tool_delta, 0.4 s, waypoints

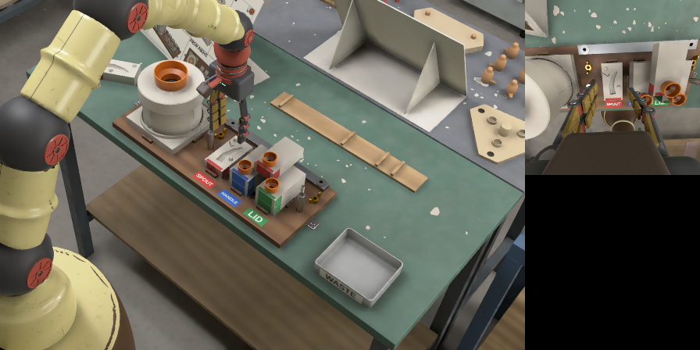R -3 1202 1205, 0 100 1, 76 0 -65, 61. Camera 1316, 5 75 66, 100 -6 0

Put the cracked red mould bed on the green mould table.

R500500573500499500500
